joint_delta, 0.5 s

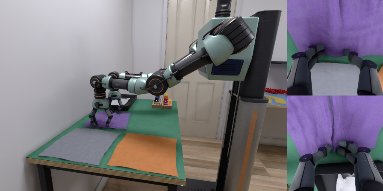R joints 47 -13 45 -9 -93 11, 634 -107 18, 0 0 -100, 100 -2 0, 16, tips 0 -18 145, 12 17 146, -12 13 145. L joints 48 -14 43 -9 -92 9, 636 100 20, 0 0 -100, -100 2 0, 53, tips 0 34 146, 12 -36 147, -12 -36 148. Torso joints 668. Base. Camera 277 850 386, 16 -96 -24, -98 -17 2

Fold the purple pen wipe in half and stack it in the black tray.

R496500515499489498530t500485500i500515501m500518501 L502499506500492500496i500504499m500503499 B500500500
